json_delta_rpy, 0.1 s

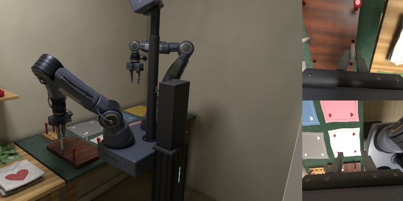R 262 -185 403, 0 0 -100, -100 0 0, 45. L 379 278 140, 0 0 -100, 0 100 0, 17. Base. Camera -712 883 680, 59 -76 -27, -78 -62 4

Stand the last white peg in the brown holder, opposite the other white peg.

{"left": {"position": {"x": 0.0, "y": -0.2, "z": -5.4}, "grip": 0.00}}
